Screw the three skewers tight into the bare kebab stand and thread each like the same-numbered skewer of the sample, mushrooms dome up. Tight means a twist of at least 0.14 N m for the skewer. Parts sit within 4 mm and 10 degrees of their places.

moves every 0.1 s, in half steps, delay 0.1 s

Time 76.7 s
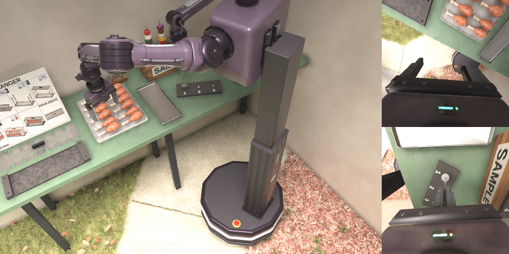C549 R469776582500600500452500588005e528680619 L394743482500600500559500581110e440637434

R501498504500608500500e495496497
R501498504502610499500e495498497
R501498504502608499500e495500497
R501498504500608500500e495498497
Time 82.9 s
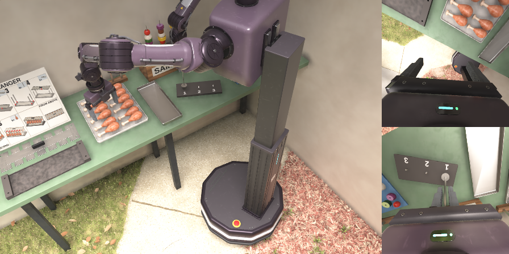C549 R469776583500600500405501468014e516654610 L394743482500600500559500580110e440637434

hold
R504498499500508500500
R504500499500546500500
R502500499500588500500
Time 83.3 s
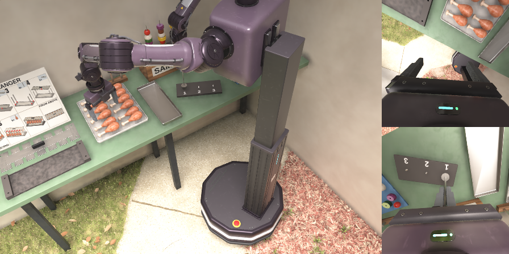C549 R469776583500600500404500470005e516654610 L394743482500600500559500581110e440637434

R502500499500606500500
R502500499500608500500
R500500500500608500500
R500500500500610500500
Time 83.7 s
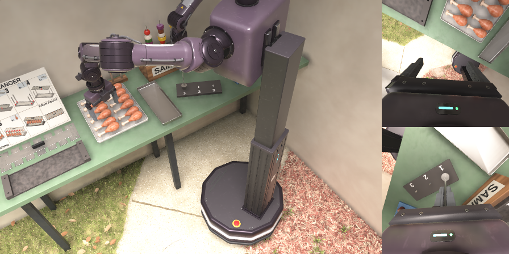C549 R469776583500600500409500542005e520661614 L394743482500600500559500580110e440637434

R498500501500610500500
R498500501501610502500
R498500501501610502500
R497500503501610502500e507526502
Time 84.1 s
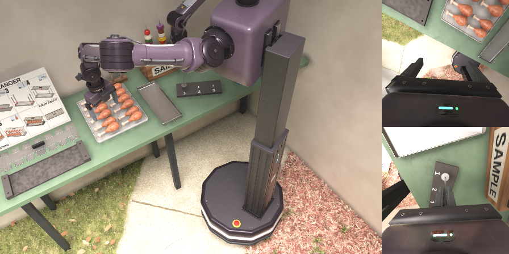C549 R470776583501600500471500596005e523669617 L394743482500600500559500581110e440637434

R497500503501610502500
R497500505501610502500
R497500505502610501500
R498500507502610501500
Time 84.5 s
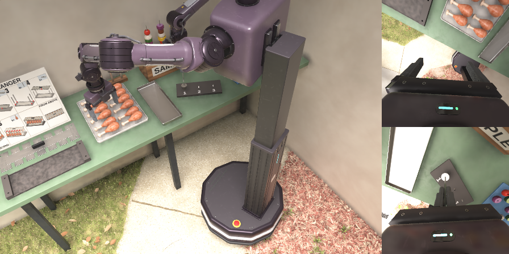C549 R470776582501600500551500586005e525675618 L394743482500600500559500581110e440636434

R498500507502610501500
R498500507502610499500e501518498
R500500508502610499500e498504499
R500500508502610499500e498502499
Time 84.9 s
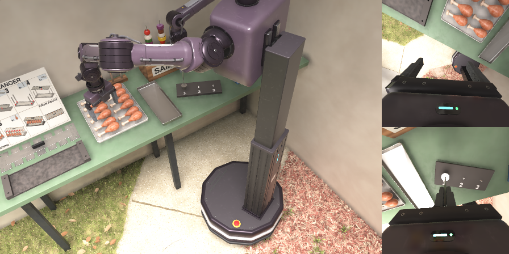C549 R469776582500600500598500520005e527680619 L394743482500600500559500581110e440637434

R502500508502610499500e495498497
R502500508502610499500e495498497
R504500507502610499500e497506497
R504500507502610499500e497504497
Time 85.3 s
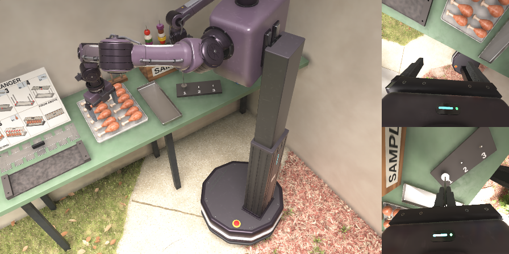C549 R469776582500600500581500441005e528680619 L394743482500600500559500581110e440637434

R504500507502610499500e495504495
R505500505502610499500e493498496
R505500505502610499500
R505500505499602498500e493498496
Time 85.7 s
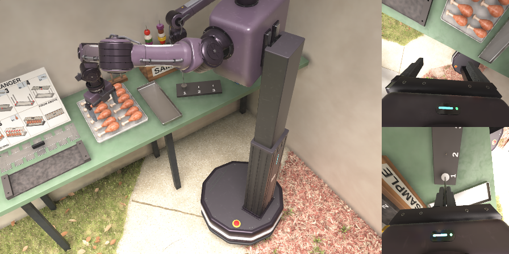C549 R468776582500600500510500401005e528681619 L394743482500600500559500581110e440637434

R507500502500562500500
R507500502500520500500
hold
hold
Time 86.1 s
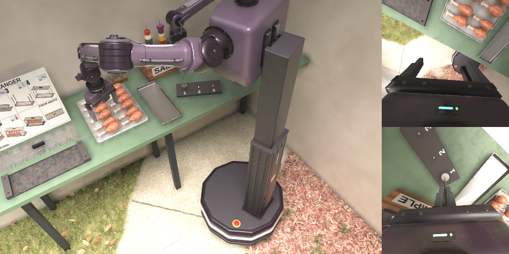C549 R469776583500600500462500407005e528681619 L394743482500600500559500581110e440637434

R504498501 L504496501
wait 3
R504498501500500500500 L504496499
hold
hold
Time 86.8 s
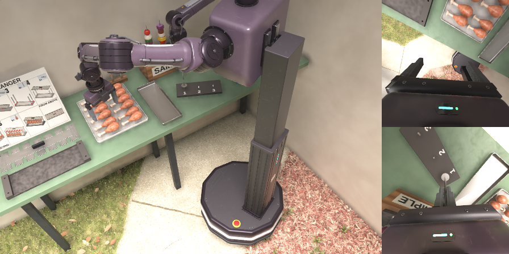C549 R469776583500600500462500407005e528681619 L394742482500600500559500581110e440637434

hold
R504498501500500500510
R504498499500500500509
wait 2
R502498501500490500500
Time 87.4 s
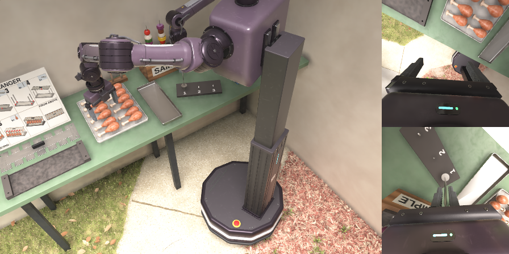C549 R469776583500600500462500407015e528681619 L394742482500600500559500580110e440637434

R502498501500450500500
R504500501500410500500
R504500501500394500500e484472496
R504498499500392500500
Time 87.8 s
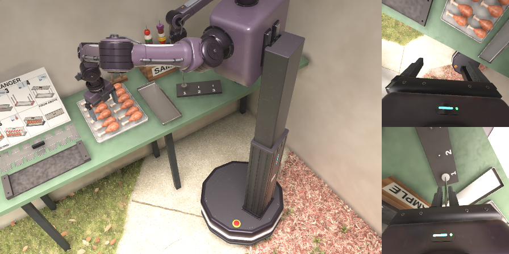C549 R469776583500600500498500400014e527679619 L394743482500600500559500581110e440637434

R502498501500392500500
R504500501500392500500
R502498501500392500500e483470490
R502498499500392500500
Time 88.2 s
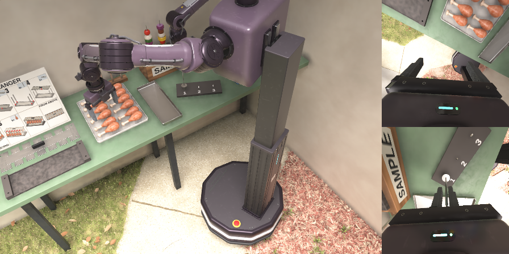C549 R469776583500600500573500431014e525673618 L394743482500600500559500581110e440637434

R502498499500392500500
R504500501500392500500
R504498501500392500500e485470489
R504498501500392500500
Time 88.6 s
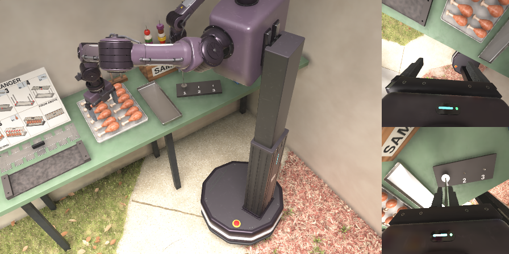C549 R469776583501600500600499508014e522667616 L394743482500600500559500581110e440636434

R504498499500392500500e481466482
R504498499498392501500
R502498501498392501500e489486488
R502498501500392500500e498504499
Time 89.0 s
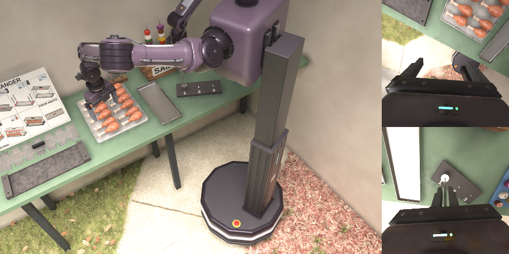C549 R469776583500600500561500579014e518659613 L394742482500600500559500580110e441637434

R502500501500392500500
R504500501500392500500e495502495
R502498499500392500500e501510502
R504498499500392500500e498504499
